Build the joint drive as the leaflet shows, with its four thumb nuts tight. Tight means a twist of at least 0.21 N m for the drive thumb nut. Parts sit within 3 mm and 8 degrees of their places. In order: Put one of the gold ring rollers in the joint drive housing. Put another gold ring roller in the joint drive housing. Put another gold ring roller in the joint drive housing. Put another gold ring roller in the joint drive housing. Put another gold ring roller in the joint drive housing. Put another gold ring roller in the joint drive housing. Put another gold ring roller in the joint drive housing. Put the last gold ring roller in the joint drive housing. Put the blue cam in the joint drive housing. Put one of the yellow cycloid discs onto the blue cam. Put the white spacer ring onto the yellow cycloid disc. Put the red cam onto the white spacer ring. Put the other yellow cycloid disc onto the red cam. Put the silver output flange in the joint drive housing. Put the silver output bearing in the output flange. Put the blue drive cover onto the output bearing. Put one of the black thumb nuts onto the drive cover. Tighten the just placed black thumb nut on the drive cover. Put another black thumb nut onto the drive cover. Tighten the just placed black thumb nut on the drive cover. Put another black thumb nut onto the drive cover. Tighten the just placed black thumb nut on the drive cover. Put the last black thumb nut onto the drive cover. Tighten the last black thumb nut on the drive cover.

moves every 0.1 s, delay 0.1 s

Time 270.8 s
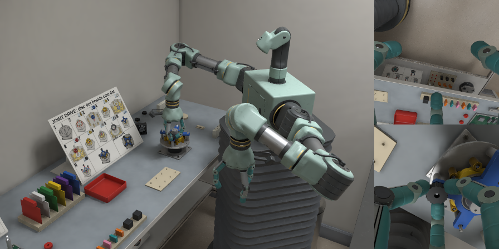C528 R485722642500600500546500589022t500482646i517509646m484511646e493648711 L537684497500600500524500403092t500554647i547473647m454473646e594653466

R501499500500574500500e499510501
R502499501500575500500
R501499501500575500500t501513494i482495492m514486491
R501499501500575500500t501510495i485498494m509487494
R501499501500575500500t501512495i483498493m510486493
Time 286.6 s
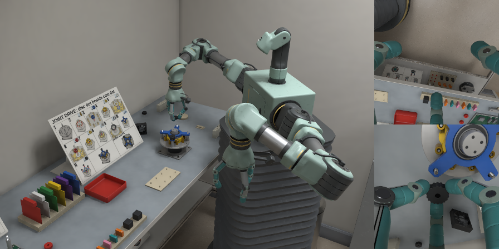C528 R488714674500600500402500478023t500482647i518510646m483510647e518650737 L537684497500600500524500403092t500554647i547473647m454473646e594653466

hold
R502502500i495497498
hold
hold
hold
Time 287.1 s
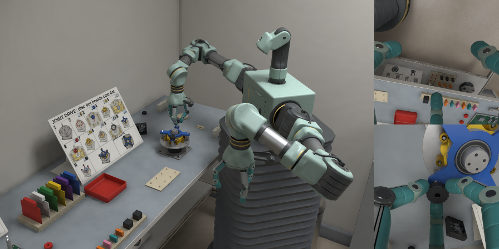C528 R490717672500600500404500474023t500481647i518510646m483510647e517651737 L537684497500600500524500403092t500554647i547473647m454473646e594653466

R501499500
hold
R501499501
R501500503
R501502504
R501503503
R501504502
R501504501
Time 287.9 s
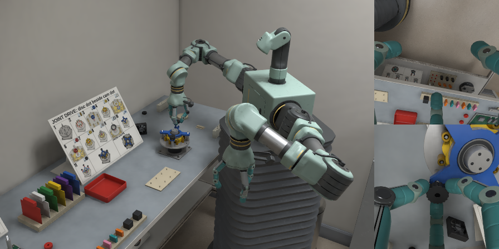C528 R490718673500600500404500474023t500481647i518510646m483510647e518651737 L537684497500600500524500403092t500554647i547473647m454473646e594653466

R501504500
R501504500
R501505500
R501505501
hold
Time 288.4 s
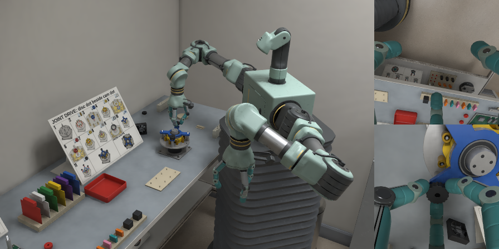C528 R490721673500600500404500474023t500481647i518510646m483510647e518652737 L537684497500600500524500403092t500554647i547473647m454473646e594653466

hold
R501499501t500505498i494496497
Rm506497498
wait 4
R501499500500522500500i495497498m504497498
R501499500500545500500i494496498m505496498
R501499500500564500500
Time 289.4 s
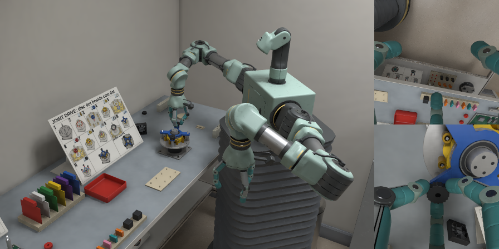C528 R490721673500600500403500477023t500482647i519510646m484510647e518653737 L537684497500600500524500403092t500554647i547473647m454473646e594653466

R500499501500571500500i493497497
R500499501500573500500t500506498i492497497m506495497
R500500501500573500500t500507497i491496496
R500500501500573500500i490496496m507495497e499503500
R500499501500573501500
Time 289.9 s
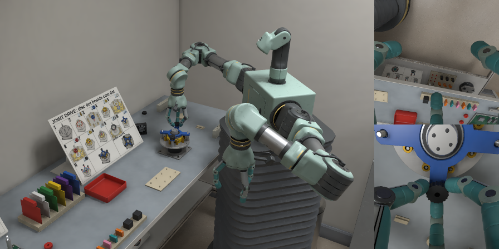C528 R490721673501600500430500571023t500481647i518509646m484509647e517656737 L538684497500600500524500403092t500554647i547473647m454473646e594653466

R500499501500574501500m507495496
R501499501500574501500i491497496
R501500501499574500500
R501500501499573500500
R501499501500573500500
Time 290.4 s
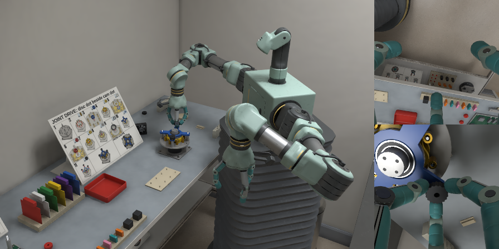C528 R490721672500600500523500597023t500481647i518509646m483509647e517658737 L537684497500600500524500403092t500554647i547473647m454473646e594653466

R501499501500573500500e498502498
R501499501500574500500
R501499501500574500500
R501499501500574500500
R501499501500573500500t500508497i493496497m508496497
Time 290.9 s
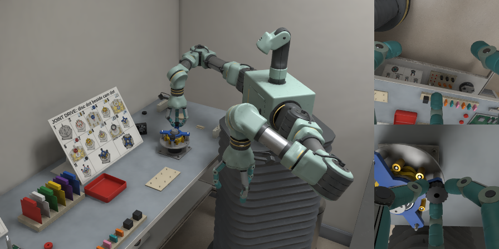C528 R490721672500600500591500542023t500481647i517510646m483509647e517659737 L537684497500600500524500403092t500554647i547473647m454473646e594653466

R501499501500573500500
R501499501500573500500
R502500501500574500500e499503499
R502500501499574500500
R502499501499574500500
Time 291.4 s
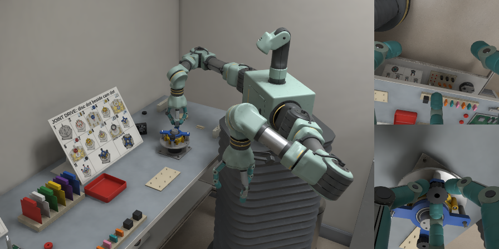C528 R490721673500600500578500437023t500481647i517510646m483509647e517661737 L537684497500600500524500403092t500554647i547473647m454473646e594653466

R501499501499573500500
R501499500500573499500
R501499500500573499500
R501499500500573500500
R501499500500570500500e498503499
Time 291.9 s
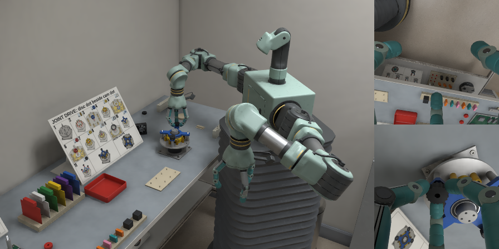C528 R490721673500600500499500400023t500482647i517510646m483510647e517663737 L537684497500600500524500403092t500554647i547473647m454473646e594653466

R501499500500551500500
R501499500499529500500
Rt500506497i494496497m507496497
Ri495497498m506497498
hold
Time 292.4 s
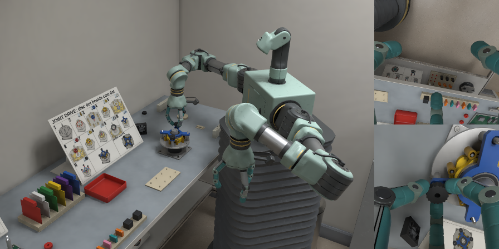C528 R490721673500600500439500421023t500482647i518510646m483510647e517664737 L537684497500600500524500403092t500554647i547473647m454473646e594653466

Rt500506498
Rt500503499i497498499m503498499
R501499500500499500500t500500501i499500500m500499500
R501500500501487500500t500499500i501501500m499501500
R501500500501465500500t500497500i502502500m498502500
R501500500500445500500t500496499i504502499m497502499
R501499500500431500500i504502500m496502500
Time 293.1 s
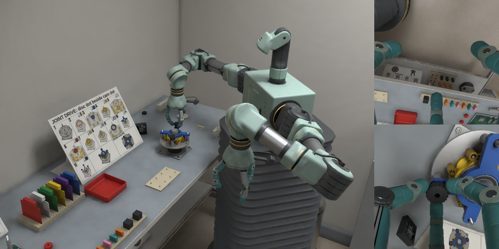C528 R490721673500600500448500415026t500480647i519511647m482511647e517664737 L537684497500600500524500403092t500554647i547473647m454473646e594653466

R501498500500427500500t500497500i502501500m497502500
R501498500500425500500t500498500m498501500
R501499500500424500500e499493499 Le498500500
R501499500500424500500
R501499500500424501500
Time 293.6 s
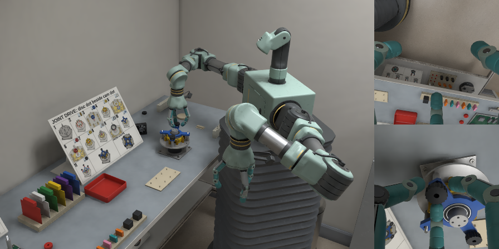C528 R490721672501600500551500414034t500475647i522512646m478513647e517662737 L537684497500600500524500403092t500554647i547473647m454473646e594653466

R501499500500424501500
R501499501500424500500
R501499501500424500500
R501499501500424500500e499494498
R501499500500424500500
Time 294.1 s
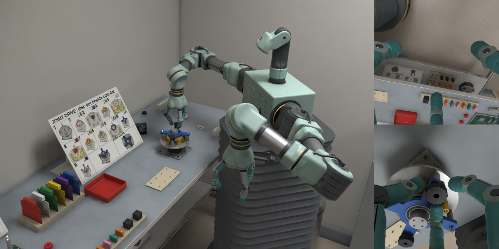C528 R490721673500600500600500490035t500475647i522512646m478513647e517660737 L537684497500600500524500403092t500554647i547473647m454473646e594653466

R501499500500424501500
R501499500500424500500
R501499501500424500500
R501498501500424500500e499491498
R501499501500424500500
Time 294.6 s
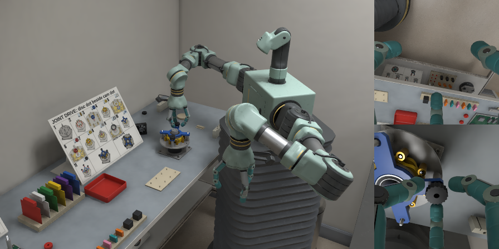C528 R490721672500600500558500581035t500475647i522512646m478513647e517658737 L537684497500600500524500403092t500554647i547473647m454473646e594653466

R501498500500424501500
R501499500500424500500
R501499500500424500500
R500499500500424500500
R501499501500424500500
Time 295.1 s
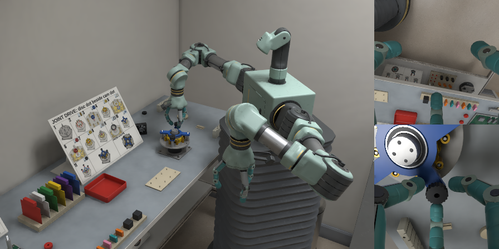C528 R490721672500600500459500591035t500475647i522512646m478513647e517656737 L537684497500600500524500403092t500554647i547473647m454473646e594653466

R501499501500424500500
R501499501500424500500e499491498
R501499500500424500500
R501498500500424500500
R501498500500436500500t500506500i496498500m505497500
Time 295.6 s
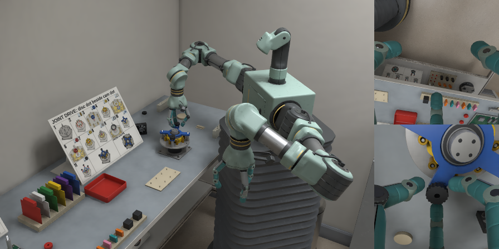C528 R490722673500600500401500510035t500475647i522512646m478513647e517653737 L537684497500600500524500403092t500554647i547473647m454473646e594653466

R501499500500458500500
R501499501500479500500t500506500i496498500
Rt500506500i496498500m505497500
Rt500500499i496498500m501500499
R500499500t500502499i499499500m503499499
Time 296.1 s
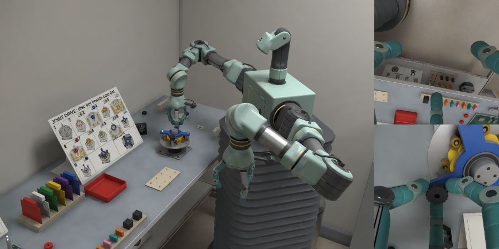C528 R490721673500600500411500454024t500481648i518510647m482510648e517652737 L537684497500600500524500403092t500554647i547473647m454473646e594653466

Rt500505497i495497497m507496496
Rt500509496i491495495m511494495
Rt500508497i492496496m509495496
hold
hold
R500499501i493496497
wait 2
R500499501500523501500t500509497i491495496m509494496
R500499501500546501500t500510496i490495495m510494495
R501499501500566500500i489495495m510493495
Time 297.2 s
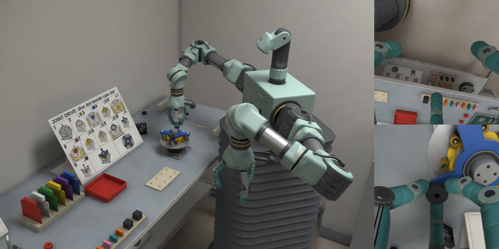C528 R490721673500600500405500470022t500481647i518509646m484509646e517653737 L538684497500600500524500403092t500554647i547473647m454473646e594653466

R501499500500574500500
R500499500500576500500e498505500
R500499501500577500500
R500499501500576501500
R500499501500577501500
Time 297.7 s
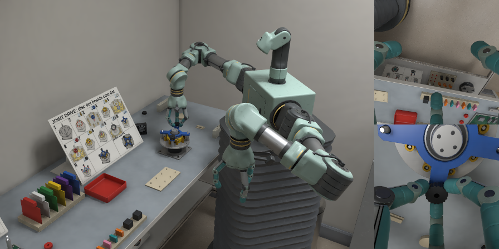C528 R490721673501600500418500558022t500481647i517509646m484509646e517655737 L537684497500600500524500403092t500554647i547473647m454473646e594653466

R500499501500576501500e500504501
R500499501499577500500
R500499501499576500500
R500499501500576500500
R500499501500576500500
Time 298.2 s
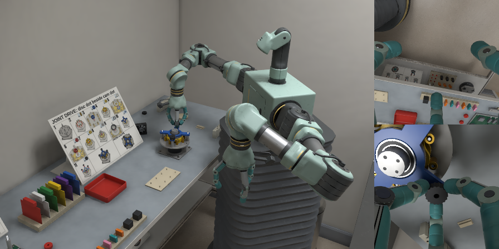C528 R490722672500600500509500600022t500481647i517509646m483509647e517657737 L538684497500600500524500403092t500554647i547473647m454473646e594653466

R501499501500576500500e499503499
R501499501500577500500
R501499501500577500500
R501499501500577500500
R501499501500576500500
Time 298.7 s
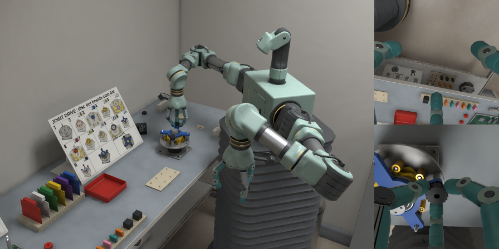C528 R490722672500600500591500542022t500482647i517509646m483509647e517659737 L537684497500600500524500403092t500554647i547473647m454473646e594653466

R501499501500576500500
R501499501500576500500
R501499501500576500500e499503499
R501498501500576500500
R501498501500576500500
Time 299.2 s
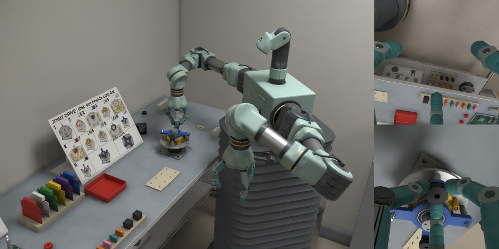C528 R490722673500600500582500443022t500482647i517510646m483510647e517661737 L537684497500600500524500403092t500554647i547473647m454473646e594653466

R501499500500576500500
R501499500500576500500
R501498500499576500500
R501498500499577500500e499504499
R501498500499573500500
